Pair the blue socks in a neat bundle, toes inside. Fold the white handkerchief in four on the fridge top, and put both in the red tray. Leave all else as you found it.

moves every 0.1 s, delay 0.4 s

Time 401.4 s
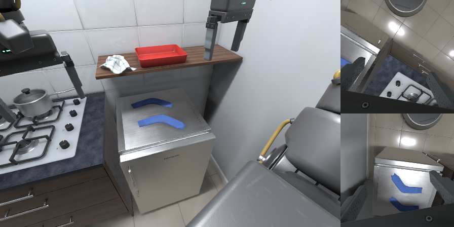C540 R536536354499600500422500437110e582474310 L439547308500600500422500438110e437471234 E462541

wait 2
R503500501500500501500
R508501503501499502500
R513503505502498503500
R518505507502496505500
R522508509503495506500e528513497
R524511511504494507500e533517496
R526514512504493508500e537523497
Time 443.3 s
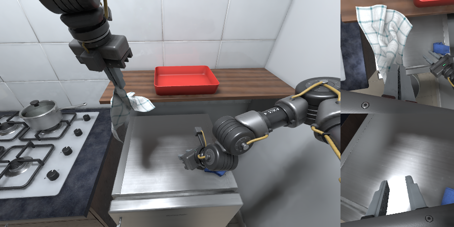C539 R514630341460573556582501557030e598555327 L467548338509595530596499473002e409482280 E496539

R490496500506482509500 L498535520497486500500
R490495498506482509500 L498531518499490500500
R490496497505481508500 L499526516500494500500
R490496497505481508500 L499524516500496500500
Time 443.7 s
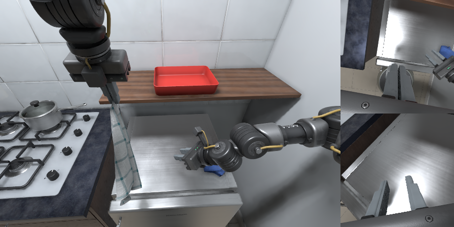C539 R508628341438563546562504578030e614569317 L464556329499597523600500504002e411482282 E496539

R491496498505482508500 L499522516500497500500
R492497498505484507500e499502500 L498521516500497500500e505511511
R494497498503488505500 L499516512
R495498498502492504500 L500510507501499500500
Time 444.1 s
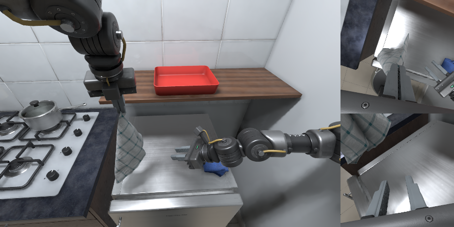C539 R503626340421552532539504592030e620576312 L464569337496598520598500519002e414489292 E496539

R497499499501496502500 L500504503
hold
hold
R501500500500500500500
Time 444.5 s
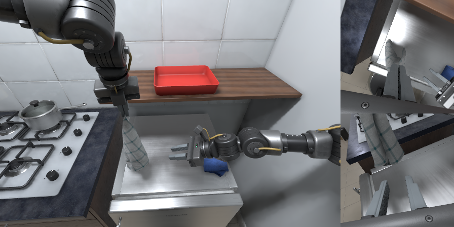C539 R500625339411542516518501598030e620577311 L463578343495598519597500523002e416494296 E496539

hold
hold
L500500499
hold
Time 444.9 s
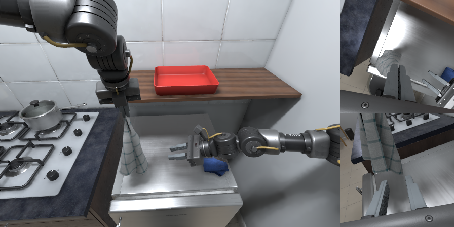C539 R500624339410541513514500599030e620577312 L463579344495598520597500524002e416495298 E496539

hold
hold
hold
hold
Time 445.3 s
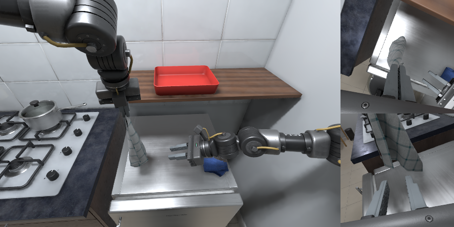C539 R500624339410541513514500599030e620577311 L463579344495598520597500523002e416495297 E496539

hold
hold
hold
hold
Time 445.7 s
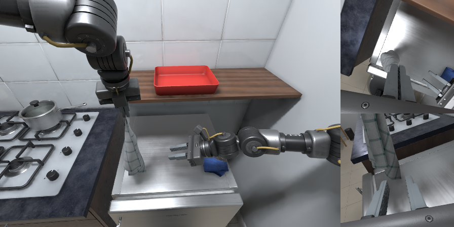C539 R500624339410541513514500599030e620577311 L463579344495598520597500523002e416495297 E496539

hold
hold
hold
hold
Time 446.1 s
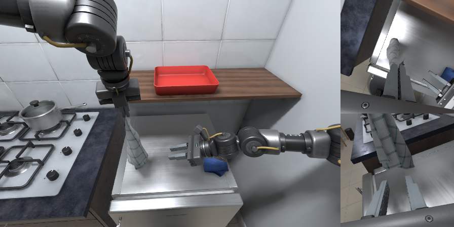C539 R500624339410541513514500599030e620577311 L463579344495598520597500523002e416495297 E496539

hold
hold
hold
hold
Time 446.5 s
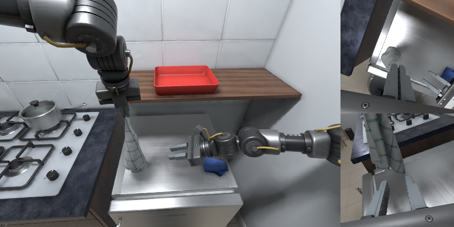C539 R500624339410541513514500599030e620577311 L463579344495598520597500523002e416495297 E496539

hold
hold
hold
hold
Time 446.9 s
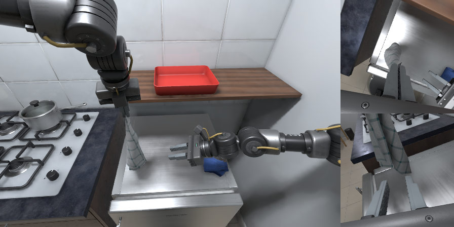C539 R500624339410541513514500599030e620577311 L463579344495598520597500523002e416495297 E496539

hold
hold
hold
hold
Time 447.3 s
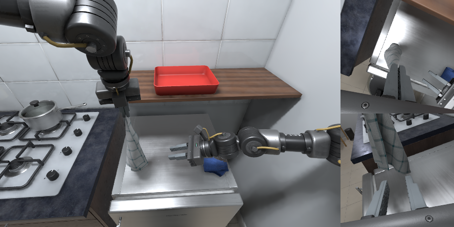C539 R500624339410541513514500599030e620577311 L463579344495598520597500523002e416495297 E496539

hold
hold
hold
hold
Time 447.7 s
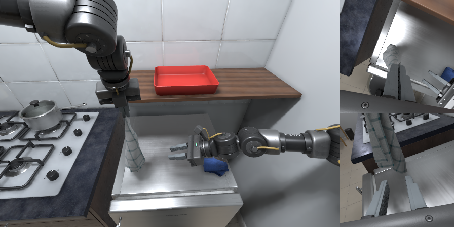C539 R500624339410541513514500599030e620577311 L463579344495598520597500523002e416495297 E496539

hold
hold
hold
hold
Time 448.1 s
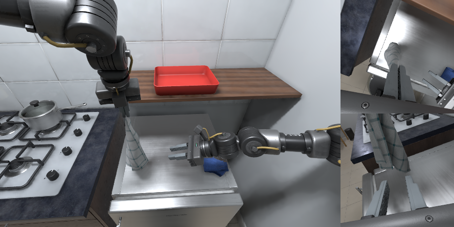C539 R500624339410541513514500599030e620577311 L463579344495598520597500523002e416495297 E496539

hold
hold
hold
hold
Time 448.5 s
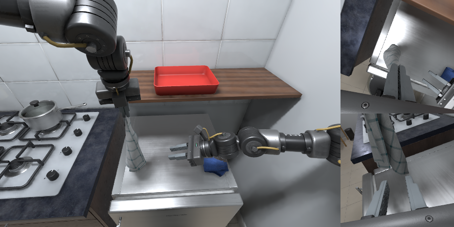C539 R500624339410541513514500599030e620577311 L463579344495598520597500523002e416495297 E496539

hold
hold
hold
hold
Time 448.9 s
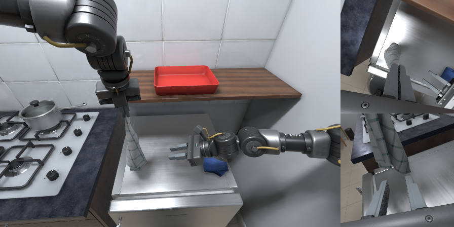C539 R500624339410541513514500599030e620577311 L463579344495598520597500523002e416495297 E496539

hold
hold
hold
hold
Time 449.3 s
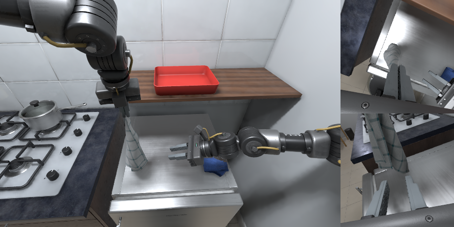C539 R500624339410541513514500599030e620577311 L463579344495598520597500523002e416495297 E496539

R494502500500495501506
R488505500500490501500
R479510501500482501500
R473514501499475502500
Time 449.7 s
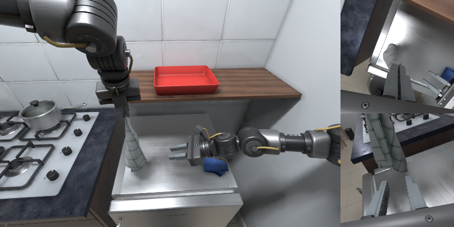C539 R500624339410541513514500599030e620577311 L463579344495598520597500523002e416495297 E496539

R469517501499470503500
R468517501499469503500
R468515500499471503500
R471514498500475502500
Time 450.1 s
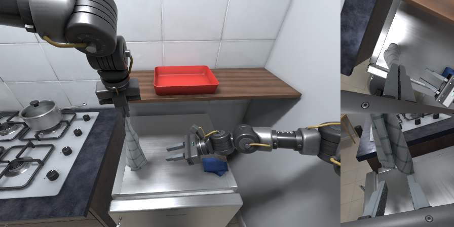C539 R495626339408539501501500600036e614578315 L463579344495598520597500523002e416495298 E496539

R475512494500483501500
R479509492500490501500
R485507492
R491505494
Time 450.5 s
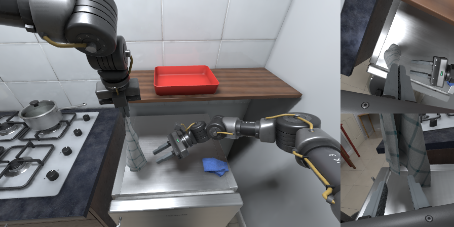C539 R483633339414535462460501592036e589579326 L463579344495598520597500523002e416495297 E496539

R496503497
hold
hold
hold
